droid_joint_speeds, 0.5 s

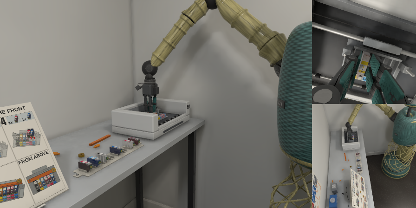R joints 141 25 -4 102 154 39 -152, 724 -444 102, 0 1 -100, -44 -90 -1, 21. Torso joints 594. Base. Camera 574 926 409, 8 -98 -20, -100 -8 -2

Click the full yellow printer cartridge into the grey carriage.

[0.04, 0.09, 0.08, 0.00, -0.17, 0.08, 0.13, 0.81, -0.001, 0.000, 0.000, 0.000]
